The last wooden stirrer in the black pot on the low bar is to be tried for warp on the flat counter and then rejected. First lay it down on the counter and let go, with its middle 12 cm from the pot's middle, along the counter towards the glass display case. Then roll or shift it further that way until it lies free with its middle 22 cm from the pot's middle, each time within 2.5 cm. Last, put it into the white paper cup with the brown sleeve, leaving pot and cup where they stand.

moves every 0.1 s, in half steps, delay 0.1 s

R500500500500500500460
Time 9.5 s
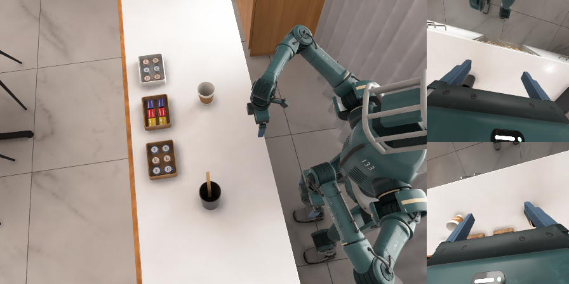C563 R538829441500600500515500401110e575786505 L576822361500600500517500401110e606780293

R497504495499500504460
R489510486496500511460
R482518473494502518460
R475524463491502525460
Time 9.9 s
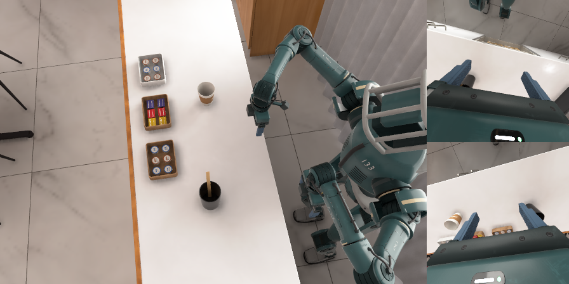C563 R536831439495600498515499401083e575787505 L576822361500600500517500401110e606780293

R469528456491502531466
R469530454489500533500
R468530452487500532500
R468528452487502532500
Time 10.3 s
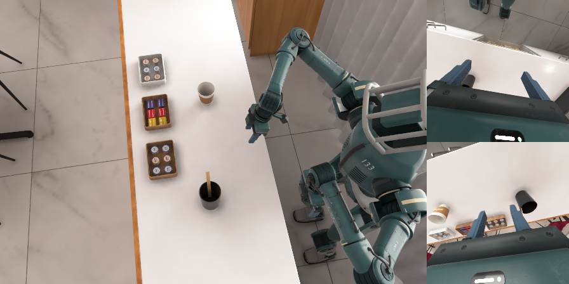C563 R529837429472596491515495401047e573788503 L576822361500600500517500401110e606780293

R467528454487502534500
R469528454487502534500e487508487
R469526454487502532500e483510481
R466526452487502532500e481514478
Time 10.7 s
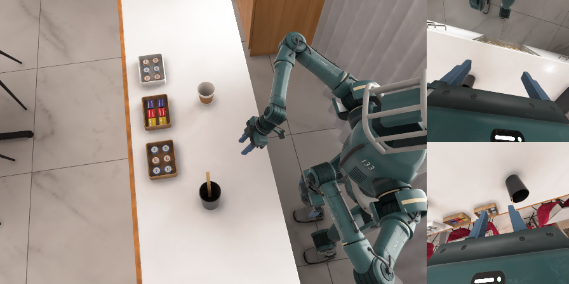C563 R522843419450585484515490402045e570791500 L576822361500600500517500401110e606780293

R462532451487502534500
R456536451487500534500
R448542451486500530500
R440546454488502527500
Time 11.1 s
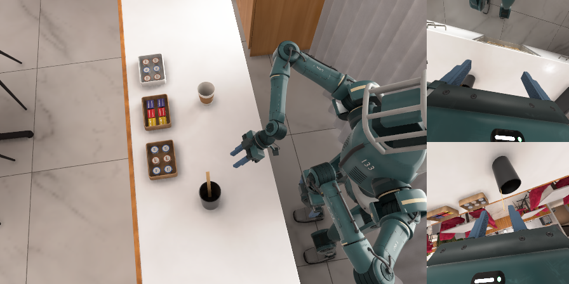C563 R513851408431569477518485403045e565796494 L576822361500600500517500401110e606780293

R444542464490502521500
R457532473495500513500
R474518485498500509500
hold
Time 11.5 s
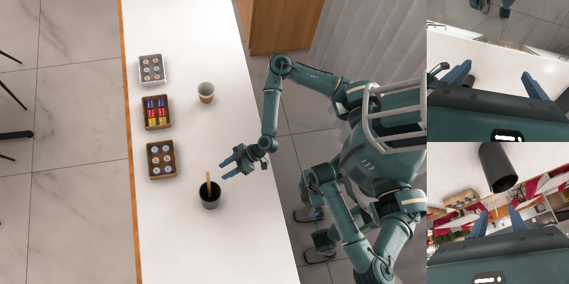C563 R503859401423558474519483403045e559805486 L576822361500600500517500401110e606780293

hold
hold
hold
R485510499
R470522497502502500500
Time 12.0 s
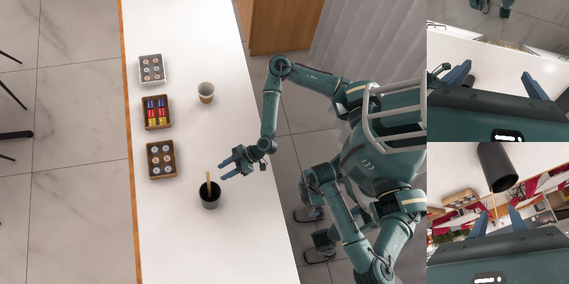C563 R502859401422557474519483403045e559806485 L576822361500600500517500401110e606780293

R462528496502504501500
R460528495502502501500
R464526496502502500500
R469520497
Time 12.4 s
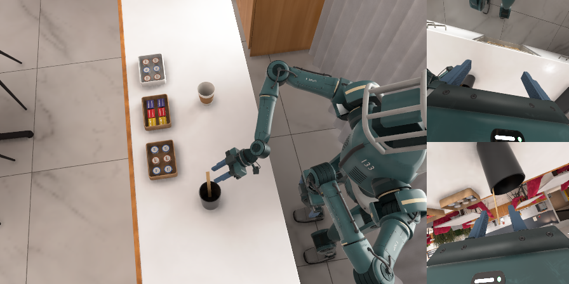C563 R495865400421557476518484403045e557809482 L576822361500600500517500401110e606780293

R483512498
hold
R500500500
R500500500500500500460
R500500500500500500460
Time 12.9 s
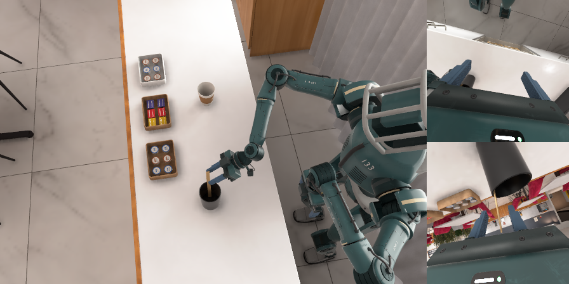C563 R490867400421557477517485403045e557811479 L576822361500600500517500401110e606780293

R500500500500500500460
hold
hold
R500500500500500500460
hold
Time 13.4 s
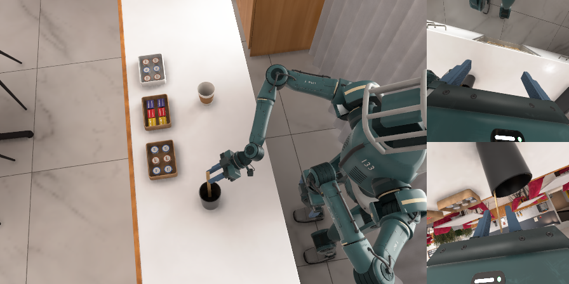C563 R490867400421557477517485403028e557811479 L576822361500600500517500401110e606780293

hold
hold
hold
hold
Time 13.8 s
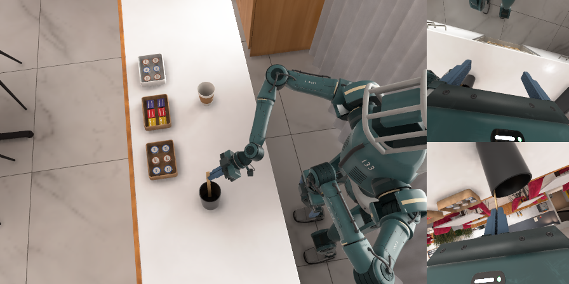C563 R491867400421557477517485403002e557811479 L576822361500600500517500401110e606780293

hold
R500482498
R501460496
R504436489
R503422487e504450493
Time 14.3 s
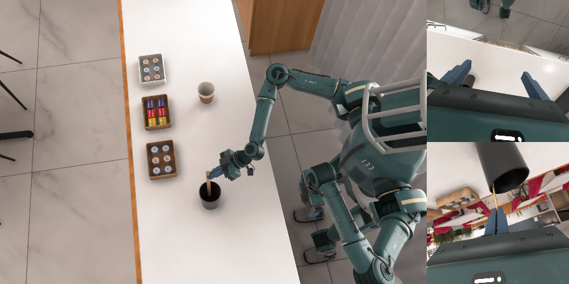C563 R490863399421557477517485403002e557809479 L576822361500600500517500401110e606780293

R503412485500502500500
R504408481498504499500
R505412476493506497500
R503420477489506496500
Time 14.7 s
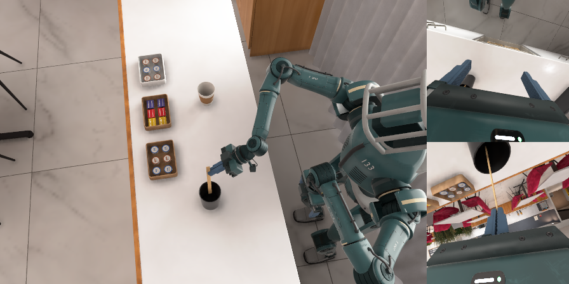C563 R491845396421557478516483403002e558798478 L576822361500600500517500401110e606780293

R504438481489506498500
R503456485487510497500
R500478492465526490500
R499492496438544481500
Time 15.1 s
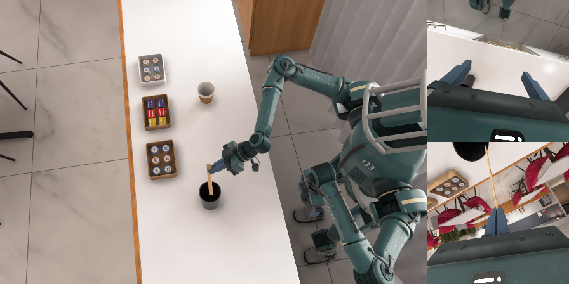C563 R492831391421557477509475404002e559793475 L576822361500600500517500401110e606780293

R499500502427552478500
R499500502427552478500
R498500500428552480500
R498500500426554480500e494532499
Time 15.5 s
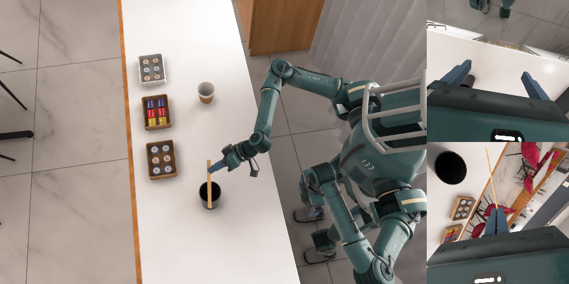C563 R492830391421557477472433431002e557799475 L576822361500600500517500401110e606780293

R499500502425554478500
R500500502425552478500
R500500500425554478500
R501502498431550479500
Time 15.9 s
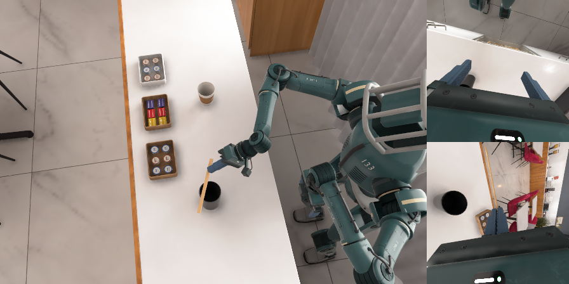C563 R492830391421557477443418493002e556807476 L576822361500600500517500401110e606780293

R507516488455536484500
R515534476479524490500
R525552459490522490500
R533568447489526486500
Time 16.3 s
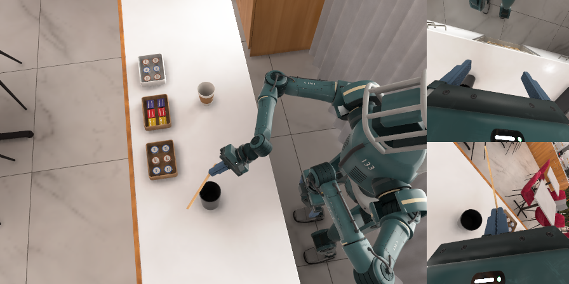C563 R494834388421558480439430537002e555813472 L576822361500600500517500401110e606780293

R538576442486530485500
R538578442487530487500
R538576444487530487500
R538578444485530487500
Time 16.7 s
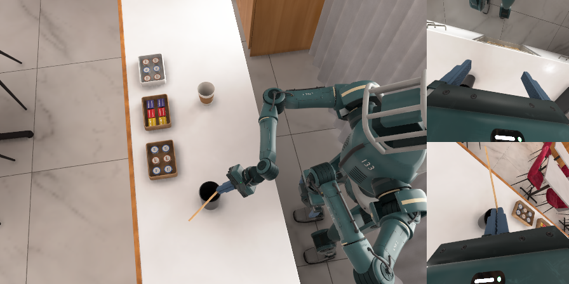C563 R501849376424564490442441556002e554821456 L576822361500600500517500401110e606780293

R535586449485530487500e517536430
R531592458487530489500e518524436
R524596470487528489500e520532444
R516602480488526491500e521534456
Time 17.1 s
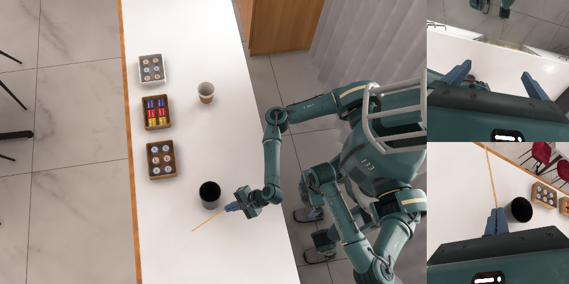C563 R509868365429570500453452574002e558829440 L576822361500600500517500401110e606780293

R510606490490524492500e521532464
R505604497490522492500e522538472
R502592501490518494500
R500578502493514496500
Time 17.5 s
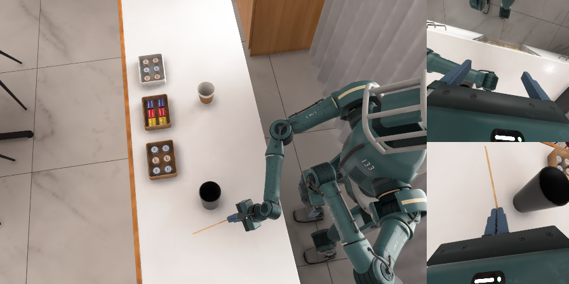C563 R511890363434575507466462586002e562837431 L576822361500600500517500401110e606780293

R502560501495508497500
R502542500498504499500
R502526500
R500516500
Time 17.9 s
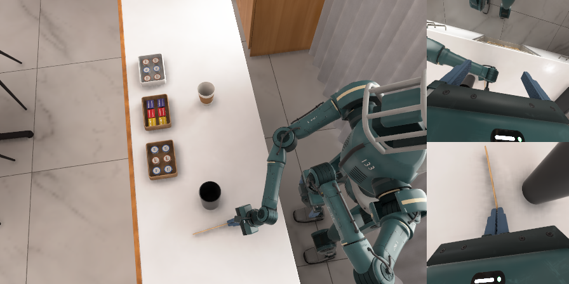C563 R511904363436577509471466590002e566843428 L576822361500600500517500401110e606780293

R500512500e499498496
hold
hold
hold
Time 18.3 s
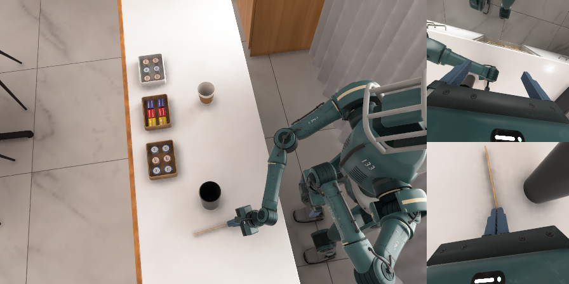C563 R511905363436576509472466589002e566843427 L577822361500600500517500401110e606780293

R500512500500500498512
hold
hold
hold
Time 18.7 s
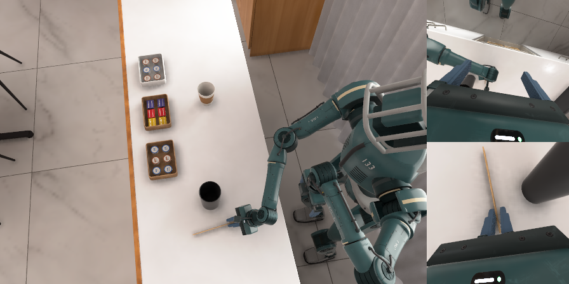C563 R511904364436576510472465590012e566842427 L577822361500600500517500401110e606780293

R501514498500498498532
R501508504495500497500
R502504501491500496500
R503498493487498495500
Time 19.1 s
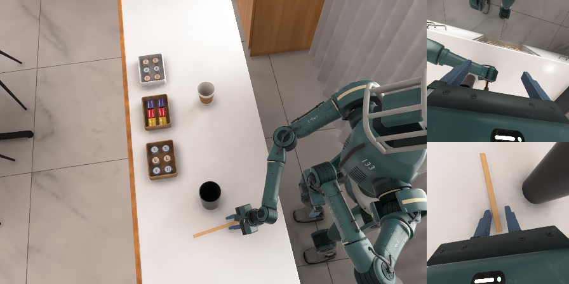C563 R511903364436576507472468591035e566842429 L577822361500600500517500401110e606780293

R507492486483496496500
R505486497483498496500
R506482507478500495500
R510484508476500493500
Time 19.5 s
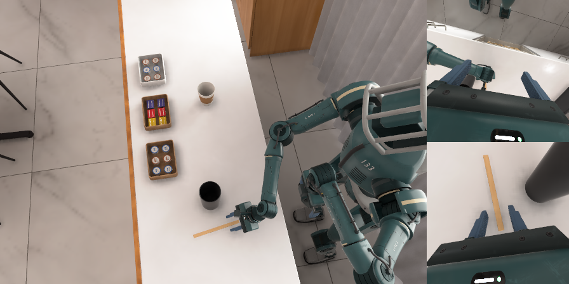C563 R512902363438579496470481593045e563842435 L576822361500600500517500401110e606780293

R512486507475500491500
R510488506480500492500
R505492505486500493500
R502496501
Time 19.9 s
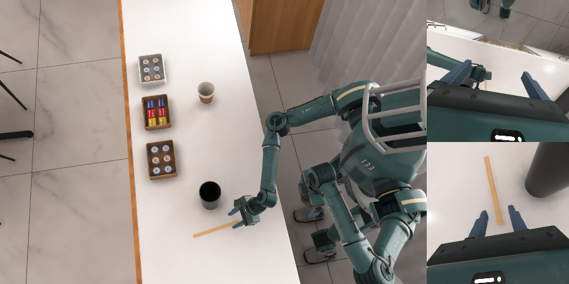C563 R514899364443580483469498595045e560843445 L576822361500600500517500401110e606780293

hold
R502500500
hold
R500502500500500500491
R498514499500498500500
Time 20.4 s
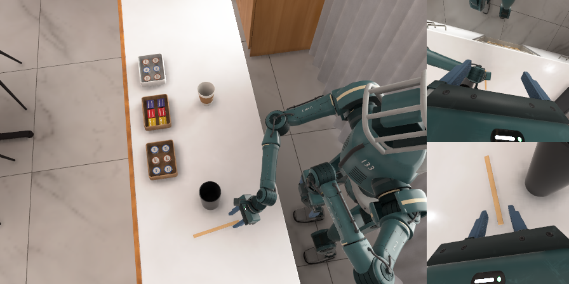C563 R515899364444581482469500595045e560843447 L576822361500600500517500401110e606780293

R497526497
R497530497500498500500
R497528497500496500500
R497522497
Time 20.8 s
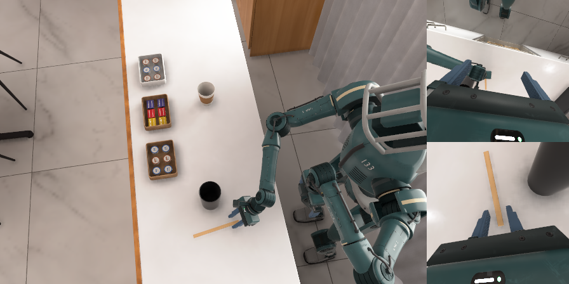C563 R514903364444581481468500595036e561845446 L576822361500600500517500401110e606780293

R500514498
R502506500
R502506500
hold
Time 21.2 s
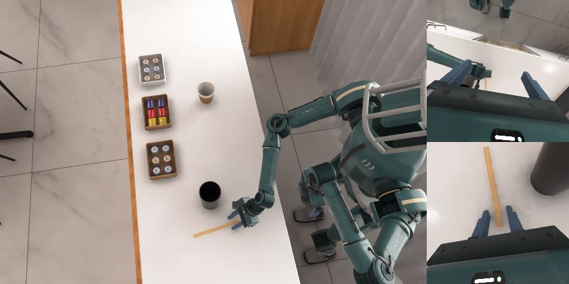C563 R514906363444581481467500594036e562847446 L576822361500600500517500401110e606780293

R502506500500500500464
hold
R503506495
hold
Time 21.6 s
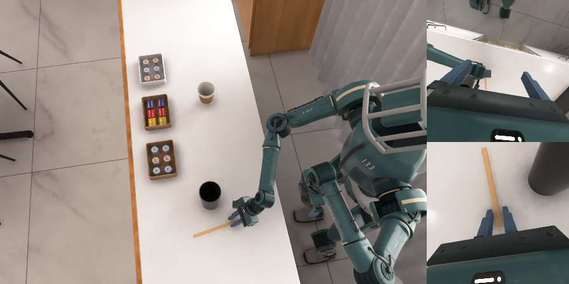C563 R513906365443580482468499595017e562847446 L576822361500600500517500401110e606780293

hold
hold
hold
hold
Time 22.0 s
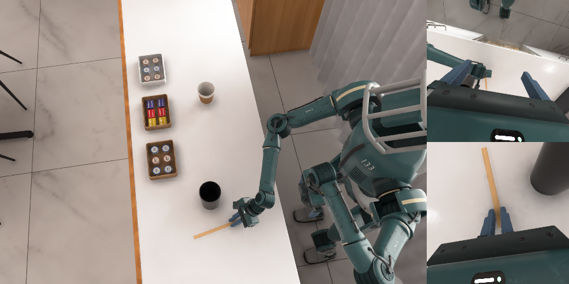C563 R514906363444580481467499594013e562847445 L576822361500600500517500401110e606780293

R500506500500500498500
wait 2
R502504483
R506502466
R508502455
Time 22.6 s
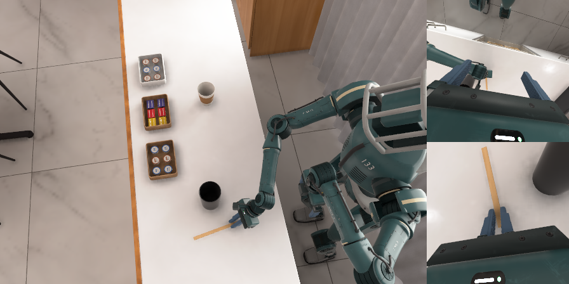C563 R514906361444581480467500594013e562847444 L576822361500600500517500401110e606780293

R510502453
R509502451
R509504449
R507504449
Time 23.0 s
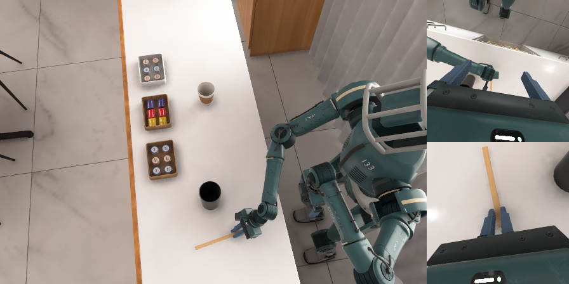C563 R516906351444581481467500594013e565846434 L576822361500600500517500401110e606780293

R509504451
R508504455500500498500
R506504464
R501504479
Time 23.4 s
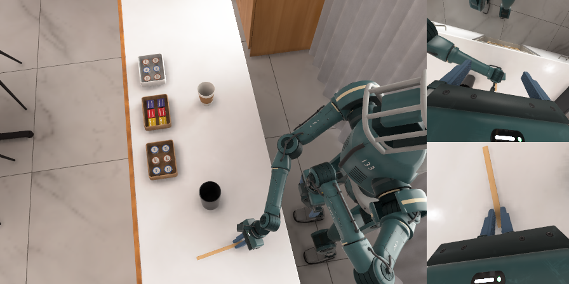C563 R517905341445581481467500594013e570845422 L576822361500600500517500401110e606780293

hold
hold
hold
R498504500500500500515
hold
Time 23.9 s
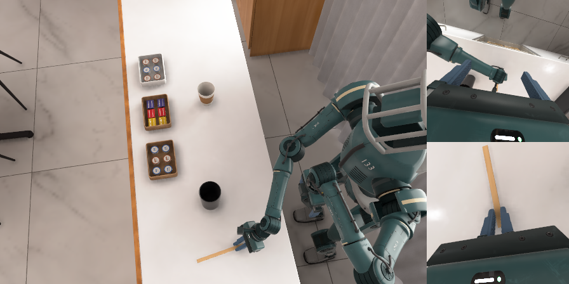C563 R518905339444581481467500594013e572845419 L576822361500600500517500401110e606780293

hold
hold
R496498509500502500518
R498484511
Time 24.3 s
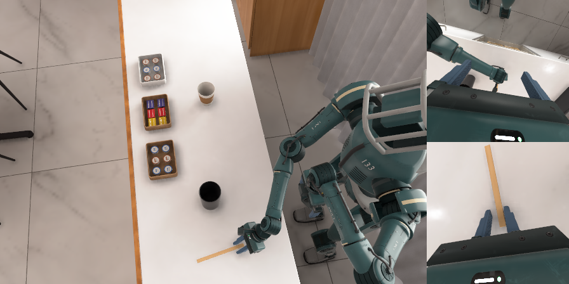C563 R518905338445581480466501594032e572845418 L576822361500600500517500401110e606780293

R499470506
R502464501
R504474501
R502488501
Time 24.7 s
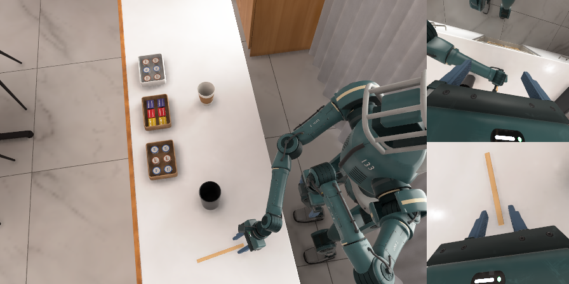C563 R519900339444581480467500594045e570843421 L576822361500600500517500401110e606780293

hold
hold
R498512499500498500491
R495526497
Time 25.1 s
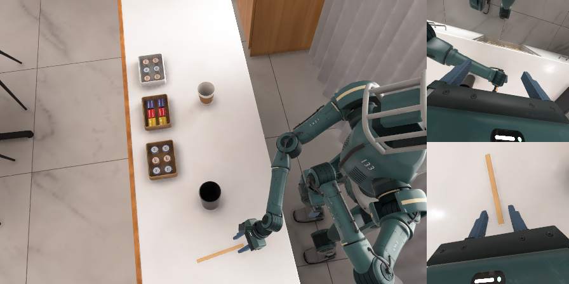C563 R519899339444581480467500594045e569842422 L576822361500600500517500401110e606780293

R497532497
R498528499
R500522498
R500514500
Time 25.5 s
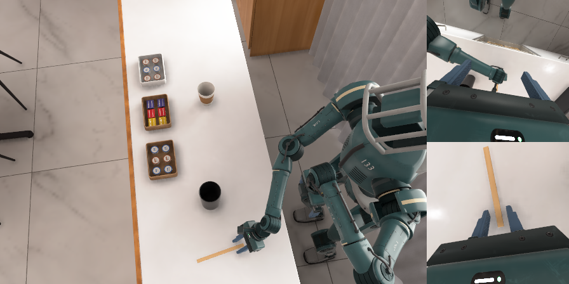C563 R518905339445581480466500594036e571845420 L576822361500600500517500401110e606780293

R500510500500500500464
hold
hold
hold
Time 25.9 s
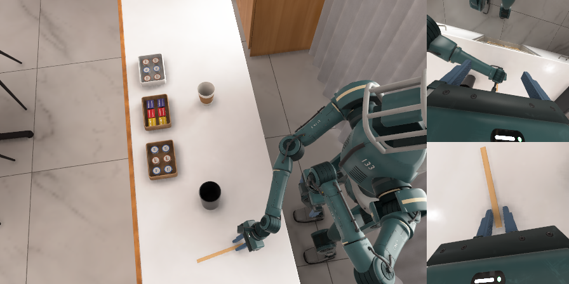C563 R517905340444580482467499594018e572845420 L577822362500600500517500401110e606780293

hold
hold
hold
hold
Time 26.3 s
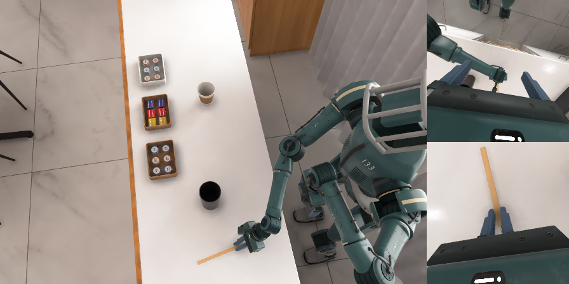C563 R518905339444580480466500594013e572845419 L577822361500600500517500401110e606780293

hold
R497490507504494501500
R497466513511488502500
R493434522516482507500
R494416528520476508500
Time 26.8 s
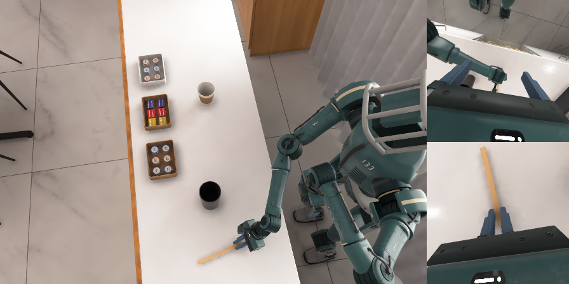C563 R517902340444581481462496592013e570843421 L576822361500600500517500401110e606780293

R491408533525474509500
R490408535527474508500
R491414541527474508500
R489420550527474508500
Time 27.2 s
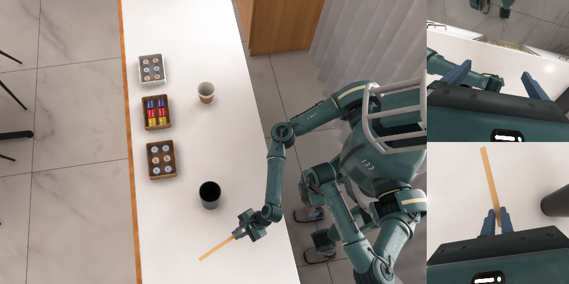C563 R516883347442580484447478582013e562833429 L576822361500600500517500401110e606780293

R485428561526474506500
R483436570526474506500
R482444580526474506500
R479452589526476506500
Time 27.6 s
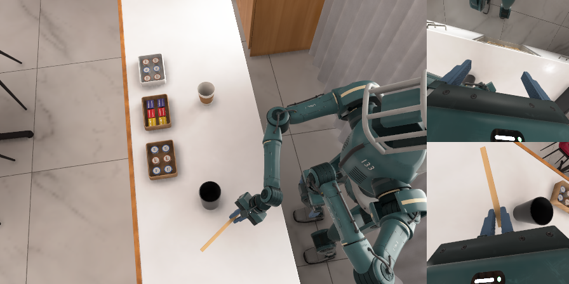C563 R513868360441580488434460564013e556822441 L576822361500600500517500401110e606780293

R477460598526476506500
R476464600526476504500
R476466602528476504500
R478466601528476504500
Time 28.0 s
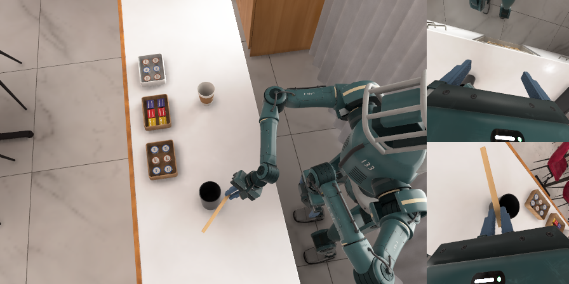C563 R509858380439579492426447542013e554814459 L576822361500600500517500401110e606780293

R478466600527476502500
R476466600527476502500
R476468602527476502500
R478470601527476502500
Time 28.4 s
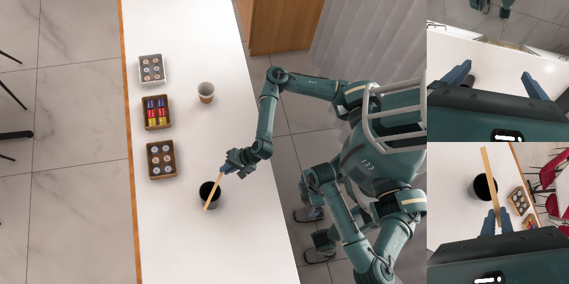C563 R504851402439579497422440516013e556808477 L576822361500600500517500401110e606780293

R478474600527476502500e529476571
R476476600527476502500
R478478600527476500500
R477480598529476500500
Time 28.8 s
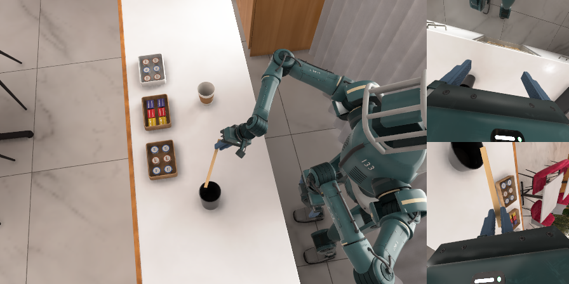C563 R499845425438578501422439489013e562803493 L576822361500600500517500401110e606780293

R479484595529476500500
R479486595529476500500
R479488595528474498500
R479488595528476498500
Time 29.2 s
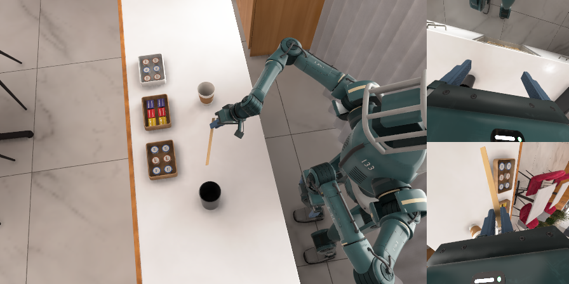C563 R495841446438578506426444462013e570803505 L576822361500600500517500401110e606780293

R479490595528476498500
R479492595528476498500e532496534
R478492593528476496500
R480490593528476496500
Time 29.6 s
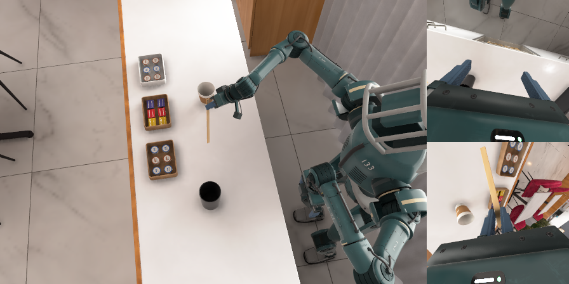C563 R490839467438578511434456439013e577802514 L576822361500600500517500401110e606780293

R480492593528476496500
R479492595530476495500
R479492595529476493500
R480492593527476494500
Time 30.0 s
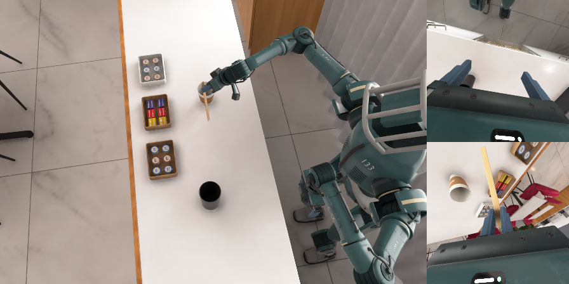C563 R486837487439577516446473420013e583803519 L576822361500600500517500401110e606780293

R480490591527476494500
R481490586525478494500
R485494567519482496500
R490496547514488497500
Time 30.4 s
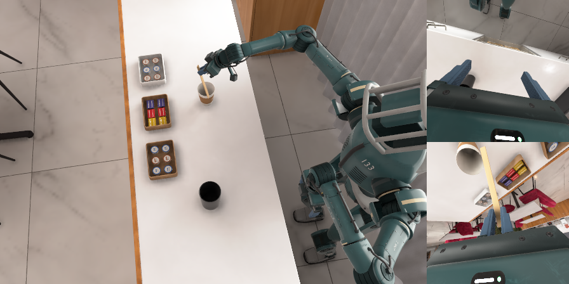C563 R482835507440577520461493408013e585804521 L576822361500600500517500401110e606780293

R495498524508494498500
R497498507504498499500
R500500500
hold
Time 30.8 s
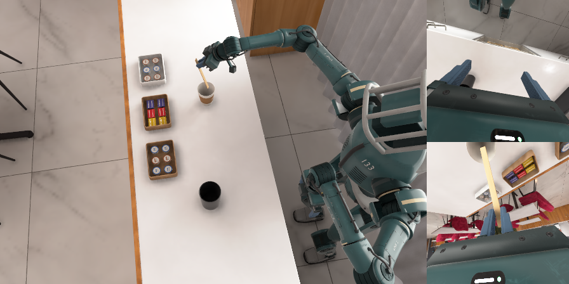C563 R481834514439577522466500406013e585804521 L576822361500600500517500401110e606780293

R500504500
R500518500
R500538502e505506505
R499564502e508512506
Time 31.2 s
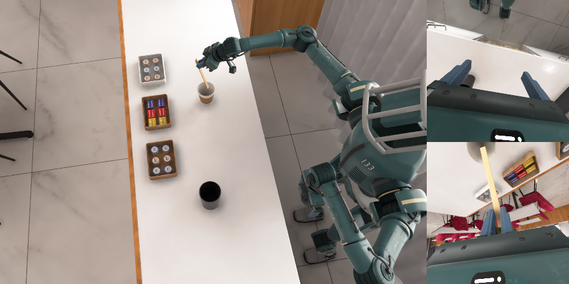C563 R481836514440577522466500406013e585805521 L576822361500600500517500401110e606780293

R499580504
R501582504
R500572502
R500554502
